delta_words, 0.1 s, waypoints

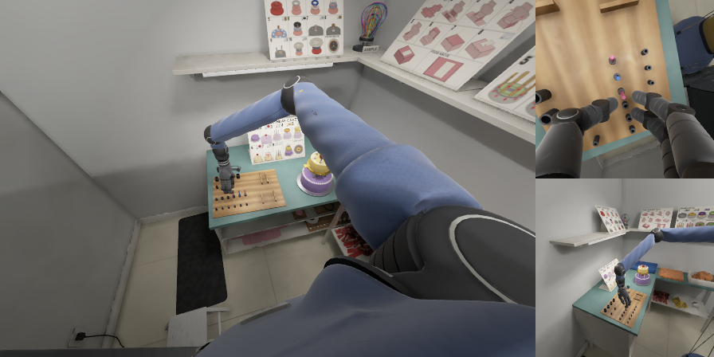R -220 817 684, 7 99 -13, -13 -12 -98, 20, tips 0 -22 177, 15 20 178, -15 21 178. Base. Camera 912, 0 73 68, 100 0 0

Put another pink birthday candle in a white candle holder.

R left 1 down 24 tipaway 0 close 10t500505500i500495500m500495500
